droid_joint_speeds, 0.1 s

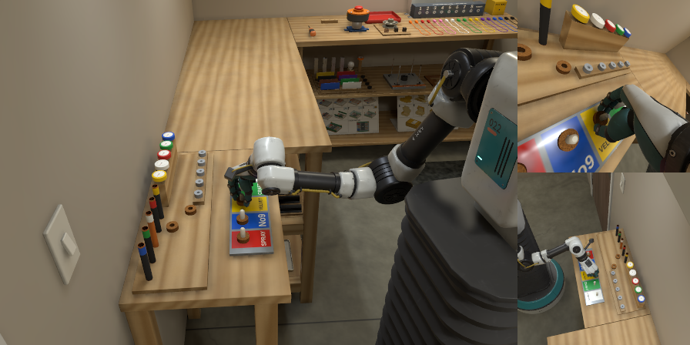R joints 10 18 96 -15 -87 61, 451 -426 34, 1 -1 -100, 45 -89 1, 25, tips 15 26 125, 24 65 126, 7 66 126, -10 40 61, -21 40 55. Torso joints 409. Base. Camera 544 519 784, -12 -81 -57, -99 17 -3

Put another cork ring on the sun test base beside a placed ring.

[-0.01, -0.01, -0.05, -0.01, 0.05, 0.02, 0.90, 0.000, 0.000, 0.000, 0.000, 0.000, 0.000, 0.000, 0.000, 0.000, 0.000, 0.000, 0.000, 0.000, 0.000, 0.000, 0.000, 0.000, 0.000, 0.00]
